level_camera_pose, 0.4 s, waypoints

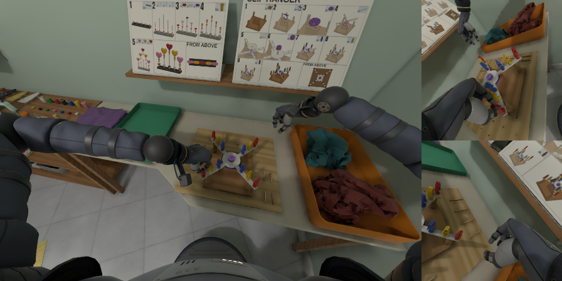R 287 416 435, 0 100 0, -32 0 95, 8, tips 15 31 125, 16 63 126, 6 44 74, -10 40 66, -21 39 60. L -30 474 267, 4 100 2, -83 4 -56, 0, tips 15 -37 124, 16 -57 126, 6 -45 63, -10 -43 56, -22 -41 51. Base. Head 0 49. Camera 637, 0 75 66, 100 0 0
R572604359500600500468500595008t500500500i500500500m500500500r500500500l500500500 L493618317504600502417504444000t500500500i500500500m500500500r500500500l500500500 B500500500 E500500

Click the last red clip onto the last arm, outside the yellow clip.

R572604359500600500468500595007 L493619316504600502417504444000t502486495i503514494m500501500r500501500l501501500
